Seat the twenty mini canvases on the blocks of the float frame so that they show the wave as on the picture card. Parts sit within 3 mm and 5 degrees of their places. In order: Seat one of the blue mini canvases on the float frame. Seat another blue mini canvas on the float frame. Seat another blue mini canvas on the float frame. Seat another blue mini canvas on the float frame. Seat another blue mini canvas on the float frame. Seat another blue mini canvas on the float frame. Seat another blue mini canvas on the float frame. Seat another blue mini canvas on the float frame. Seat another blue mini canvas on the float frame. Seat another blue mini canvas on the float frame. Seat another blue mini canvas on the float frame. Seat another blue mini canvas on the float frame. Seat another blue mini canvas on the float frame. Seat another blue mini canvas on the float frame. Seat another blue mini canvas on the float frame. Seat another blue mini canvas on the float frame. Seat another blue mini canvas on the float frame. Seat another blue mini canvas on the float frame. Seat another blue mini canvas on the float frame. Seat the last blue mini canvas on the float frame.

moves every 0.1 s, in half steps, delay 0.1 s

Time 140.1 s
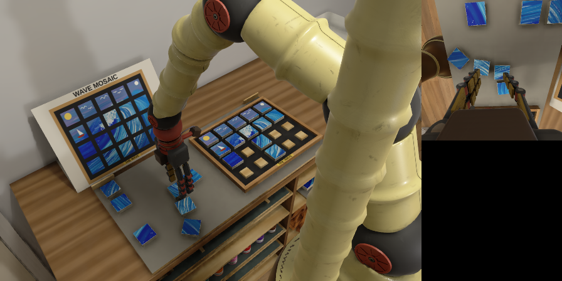C545 R463710416501600500437500578059e508555375

R423504394
R425512399498498502500
R434520412
R446526429
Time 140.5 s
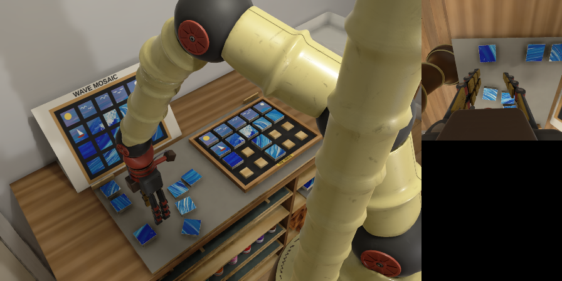C545 R446713393501600500436500577059e497557362

R468524455
R484516476
R497506492
hold
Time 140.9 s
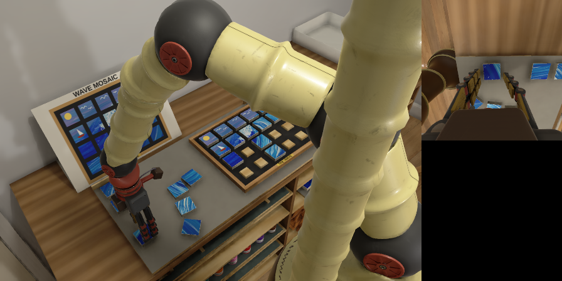C545 R441717387501600500436501577059e492560360

hold
R500508500
R500520500
R502528498
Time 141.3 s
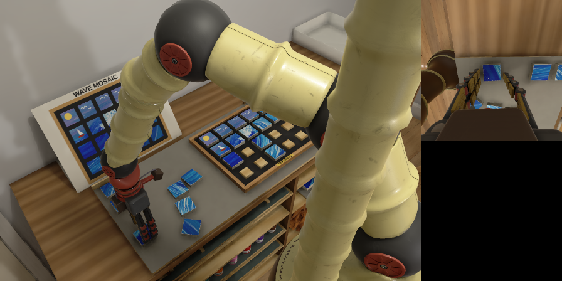C545 R441719387501600500436501577059e491562360

R502526500
R504522498
R502514498
hold
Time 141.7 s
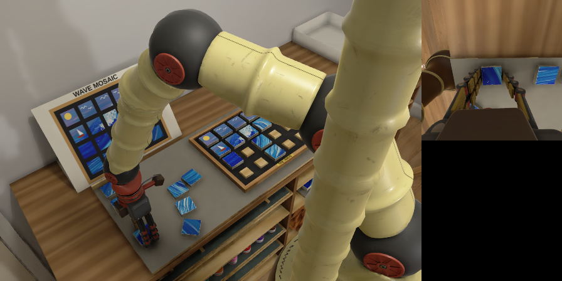C545 R441724387501600499436501577059e490564361

R502500498
hold
R504496500500500500488
R502496500
hold
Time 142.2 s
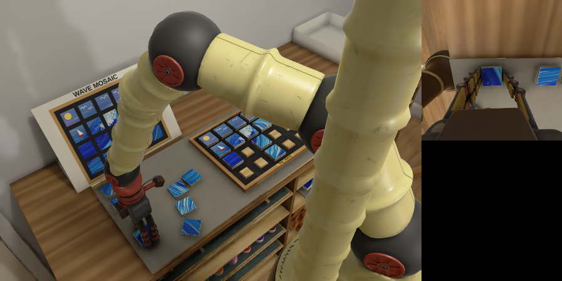C545 R441725387501600500436501577059e489565362

hold
R502496498
hold
hold
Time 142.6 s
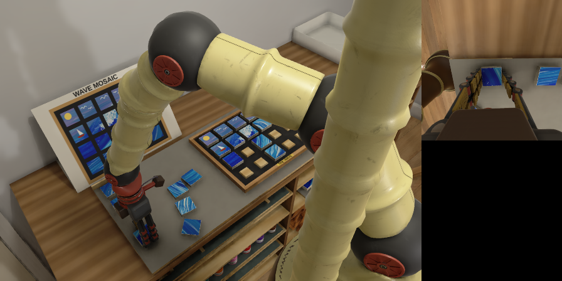C545 R441725387501600500436501577051e489565362

hold
R502496498500500500495
hold
hold
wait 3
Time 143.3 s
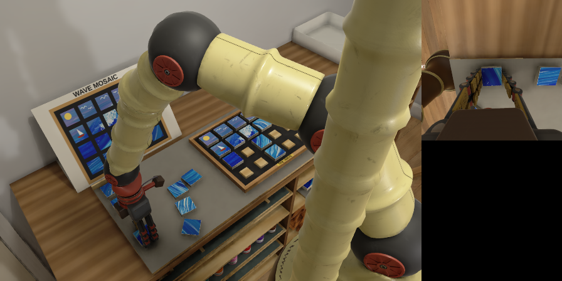C545 R441725387501600499436501577050e489565362

hold
R502478500
R504462500
R506448503502504500500
R513450507500510500500
R526452523500528500500
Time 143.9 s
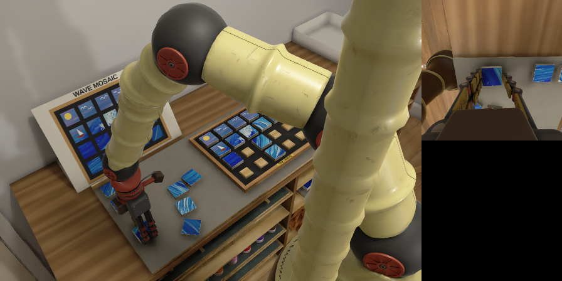C545 R441719387501600500437500578050e492561360

R542460540500548500500
R561470556500566500500
R570480567500578500500
R576488569500584500500
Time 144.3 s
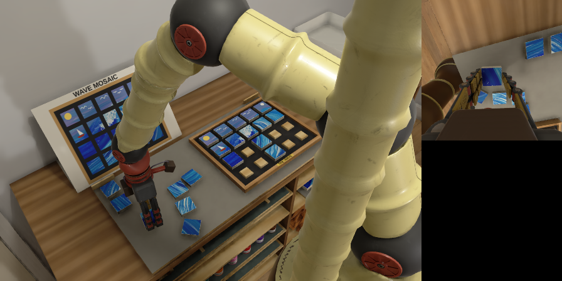C545 R449711395500600500463500593050e499555363

R576494571500584498500
R576496569500584498500
R576498569500586498500
R576496569502586500500
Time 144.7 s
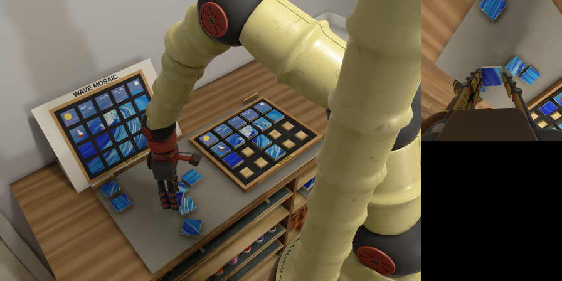C545 R465710411500600499529501596050e510553373

R576496571502584500500
R576496571502584498500
R576498569500586498500
R576498571500586498500
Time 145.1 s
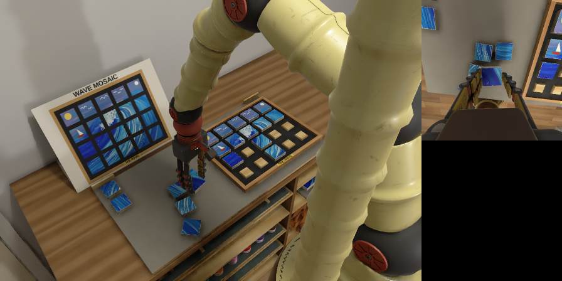C545 R479710423499600499573501568050e516553379

R576496571502586500500
R576496571502584500500
R576496569502584500500
R576496569500584498500
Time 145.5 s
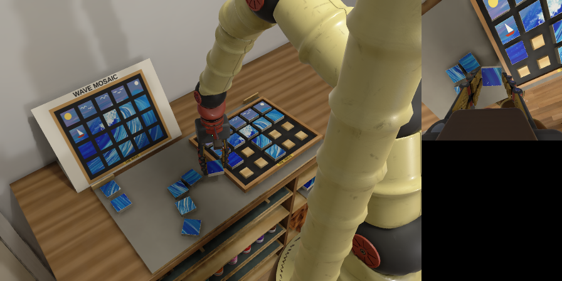C545 R496710440499600499600501507050e527554389

R576498569500586498500
R574500569500586498500
R572504569502582500500
R565510558502572500500
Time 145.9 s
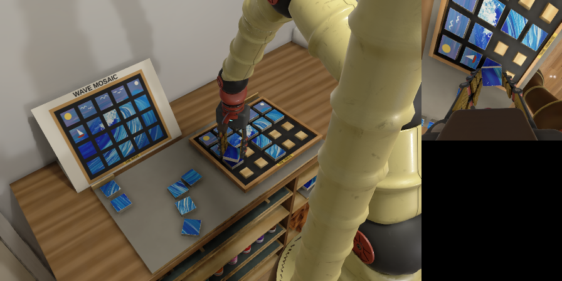C545 R509711452499600499589500455050e533556394

R552514547502558500500
R533514529502536498500
R517508516502518498500
R506502505
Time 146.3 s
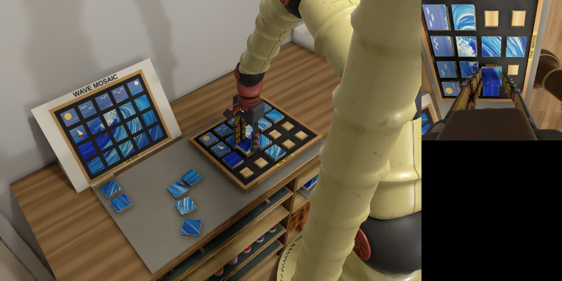C545 R520714462499600500563500422050e539561401

R500498500500502500500
hold
hold
hold
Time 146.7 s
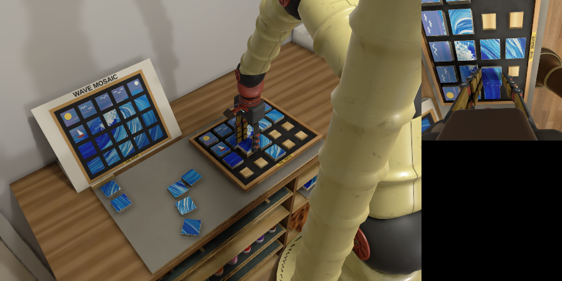C545 R520715463500600500561500421050e539561401

R502504498
R504512498
R504520498
R502520500
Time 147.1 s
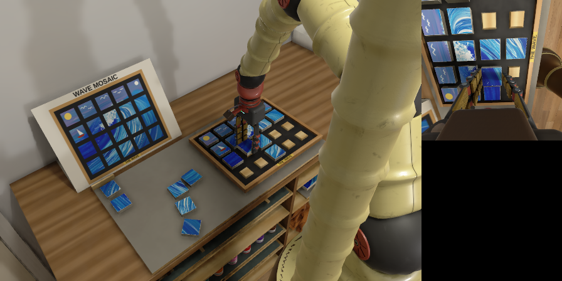C545 R520716463500600500561500421050e539562402

R502518498
R502512498502500500500
R502510498
R500506498500500500510
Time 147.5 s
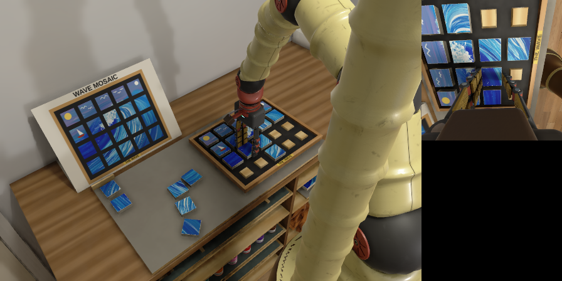C545 R520720463499600500561501421050e539565404

hold
R502500498
hold
R502498498500500500503
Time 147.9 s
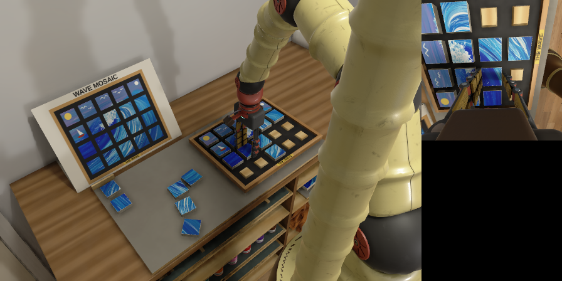C545 R520721463500600500561500421050e538566404

hold
R502496500502500500495
hold
hold
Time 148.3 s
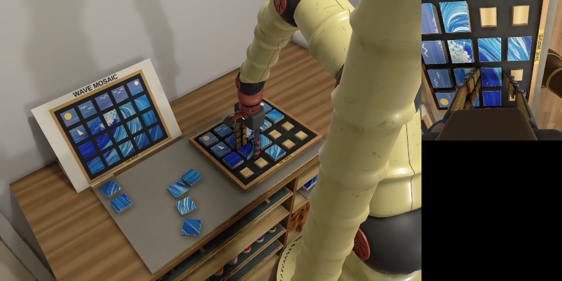C545 R520722463500600500561500421060e538566404

hold
hold
R502480498
R500462496
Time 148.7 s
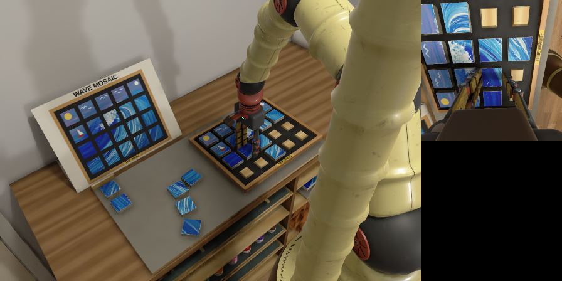C545 R520721463500600500561501421053e538566404

R497454494500496500500
R489462485498490500506
R471468467498476500500
R451472447500460500500
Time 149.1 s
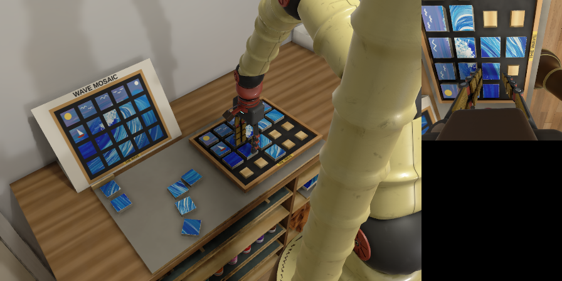C545 R517713460500600500567500426053e538560399

R431480423500446500500
R418486410500436500500
R413492403498430500500
R411496403498428500500
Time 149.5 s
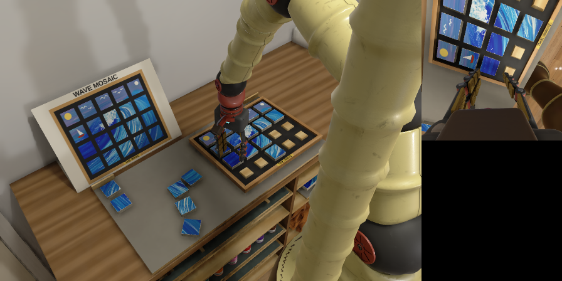C545 R504710446500600501589500455059e532555392

R410498405498428502500
R412498405498428502500
R415504404498428502500
R416512406498430502500
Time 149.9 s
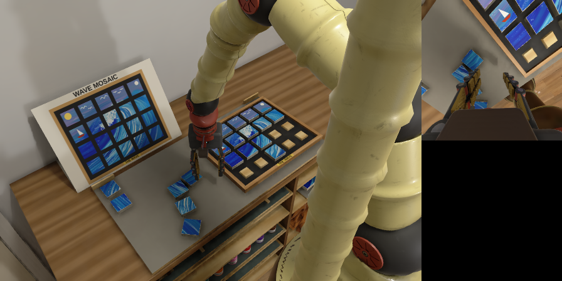C545 R485710427500600500600500504059e521553382

R425520417498438502500
R440526434500450502500
R462524458500468502500
R482518478498484502500
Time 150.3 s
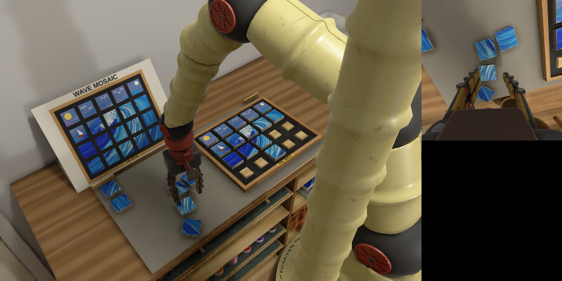C545 R470716411501600500589499545059e509556374

R495506493
hold
hold
hold
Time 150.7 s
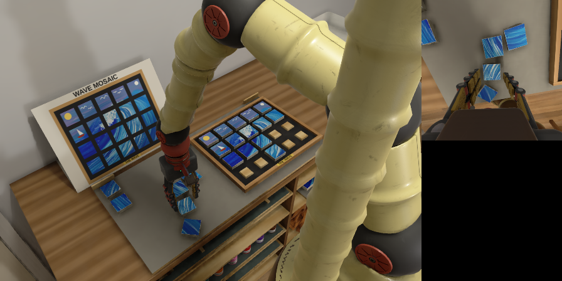C545 R469717410500600499588501547059e508557374

R502510498
R502520500
R504528500
R502526500
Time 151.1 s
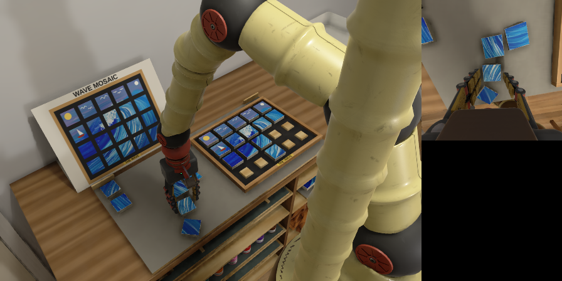C545 R469720410500600499589501547059e507558375

R502520498
R502514498
hold
hold
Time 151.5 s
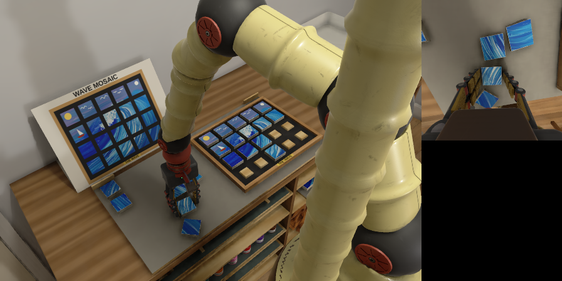C545 R469725410500600499589501546059e505562377

hold
R502496498500500500488
hold
hold
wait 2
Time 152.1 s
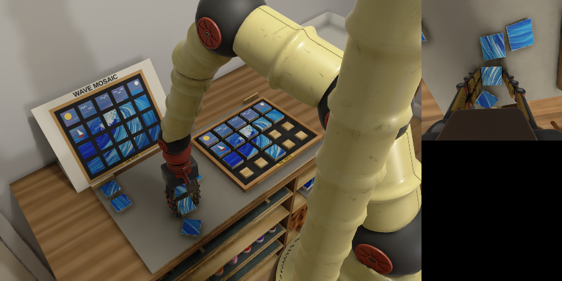C545 R469725410500600499589500546059e505562377

hold
hold
hold
R502498500502500500495
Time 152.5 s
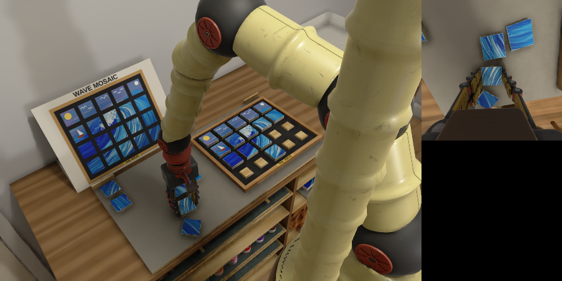C545 R469725410500600499589500546050e505562377

Re489498513
hold
R502498498
hold
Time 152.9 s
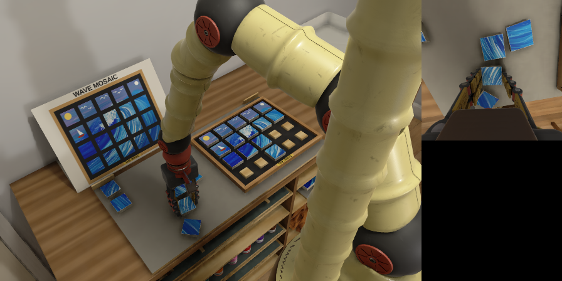C545 R469725411500600500589500547050e505562378

hold
R502480498
R504462498
R506448503500504500500
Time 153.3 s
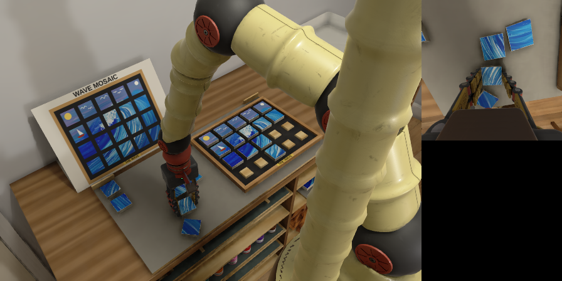C545 R469724410500600500589500546050e505561377

R513450509498512500500
R528454525498530500500
R546460542500548500500
R565470560500568500500
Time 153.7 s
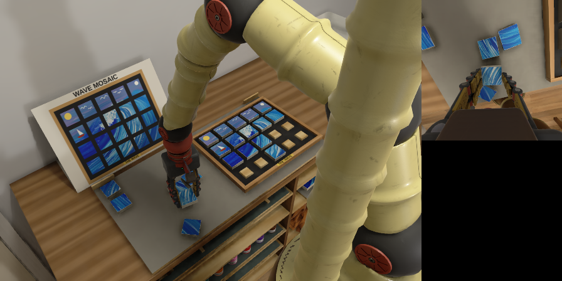C545 R472714413500600499593500538050e510554375

R576480569500580500500
R580490574500586500500
R579494576502588498500
R579496576502590498500
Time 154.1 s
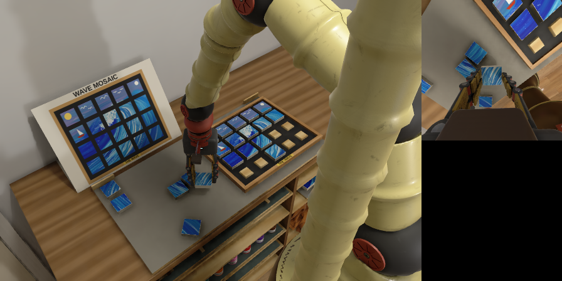C545 R486710426499600499599501486050e520552381

R582498574502590498500
R582498574500588500500
R581496574500588500500
R581496576502588498500
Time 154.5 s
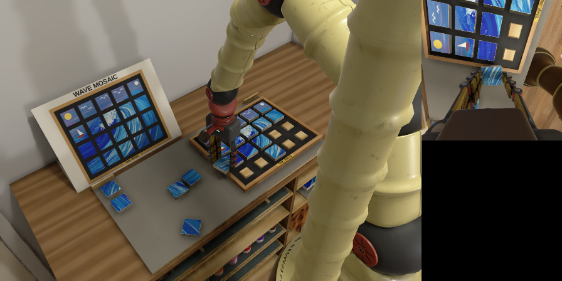C545 R504710443499600499566500425050e531554391

R581498576502588498500
R581498576502588498500
R581498576502588500500
R581496576502588498500
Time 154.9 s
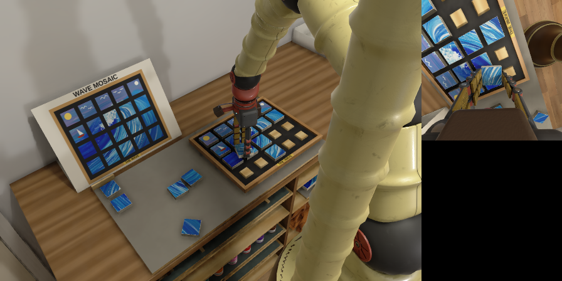C545 R520710458499600500510500400050e541557399

R581496576502588498500
R579500576500588498500
R576506571502586500500
R567512562502574500500
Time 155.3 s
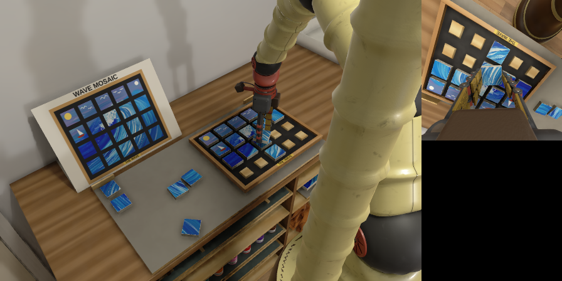C545 R534711472500600500457500410050e547561404

R555514551502560498500
R535514531502538498500
R517508516502520498500
R504502502
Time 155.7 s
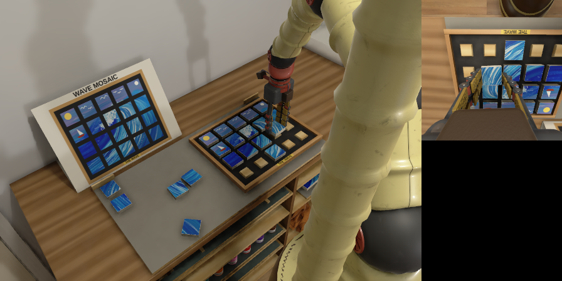C545 R546714483500600500423500437050e553567411

hold
hold
hold
hold
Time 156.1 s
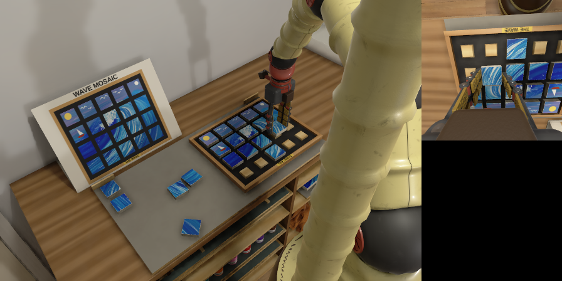C545 R546715483501600501421501439050e554568411

R498498498
hold
R498496498
R498496498
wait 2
R500504500
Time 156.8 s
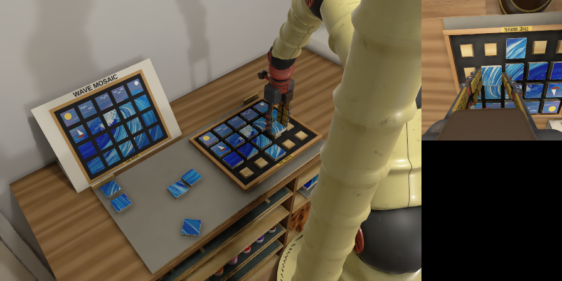C545 R546715483501600501421501439050e553568411

R500512500
R500520498
R500520498
R500516498
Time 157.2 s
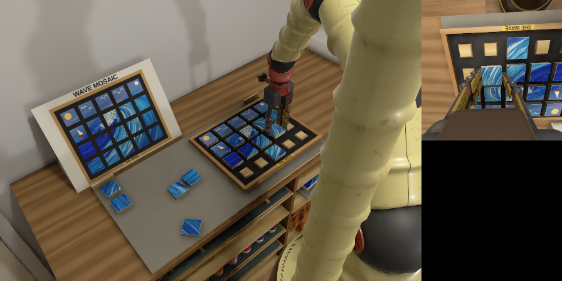C545 R546718483501600500421501439050e553570412

R500512498
R500510498
R500508498500502500510
hold
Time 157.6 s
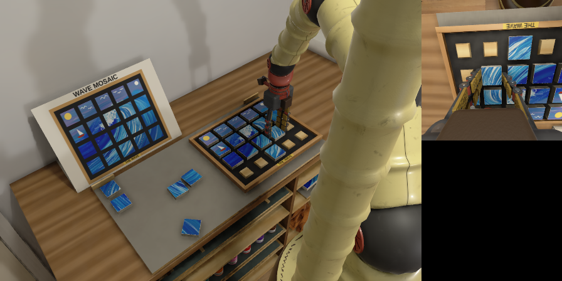C545 R546721484500600500421501439050e553572414

hold
hold
hold
R500496498500500500496
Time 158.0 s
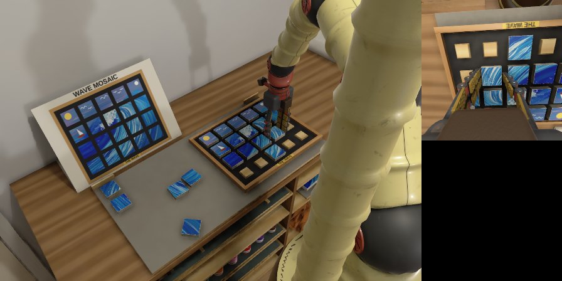C545 R546722484500600500420501439060e553573414

hold
hold
hold
hold
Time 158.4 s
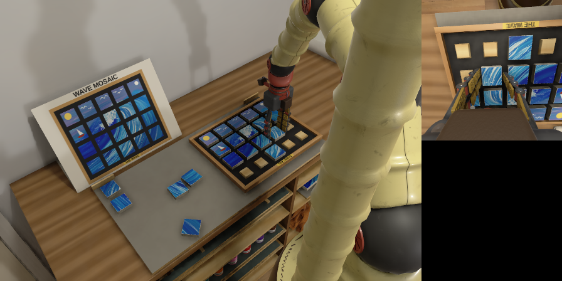C545 R546722484500600500420500439055e553573414

R500480498
R498462498502498500500
R494454495502496500500
R485460487500490500507
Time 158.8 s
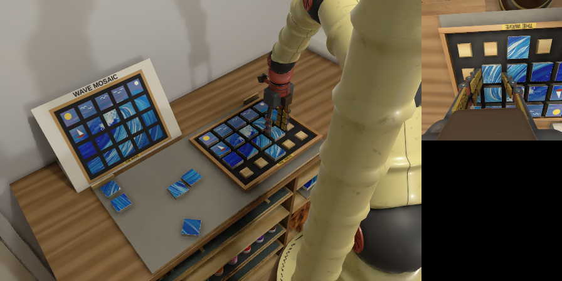C545 R545716483500600501421501438052e553569412

R462468474498476500500
R437472460498460500500
R413480444500444500500
R398484434500434500500
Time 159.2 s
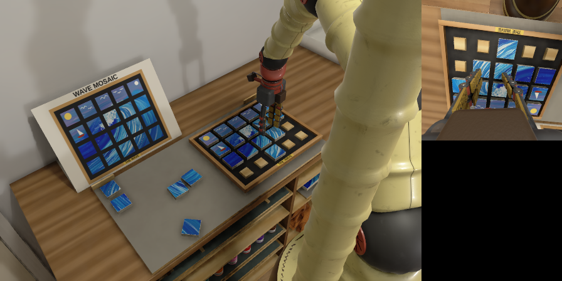C545 R536712478500600501435501424052e549565408

R392492428500428500500
R390494430500428500500
R390498428498428500500
R390498430498428502500
